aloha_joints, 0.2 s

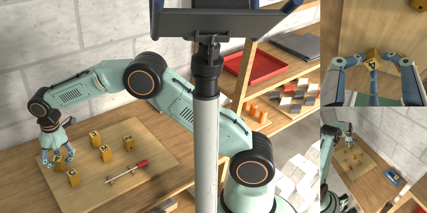R joints -43 43 70 -8 60 -126, 429 421 65, -1 0 -100, -99 13 1, 43, tips 0 -30 146, 25 14 146, -26 15 146. Torso joints 209. Base. Camera -377 557 904, 64 -45 -62, -56 -83 3
[-0.754, 0.751, 1.227, -0.138, 1.043, -2.198, 0.30, 0.000, -0.030, 0.146, 0.025, 0.014, 0.146, -0.026, 0.015, 0.146, 0.209, 0.000, 0.000, 0.000]

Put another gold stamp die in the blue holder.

[-0.754, 0.753, 1.228, -0.139, 1.038, -2.199, 0.21, 0.000, -0.023, 0.146, 0.018, 0.010, 0.145, -0.018, 0.010, 0.145, 0.209, 0.000, 0.000, 0.000]
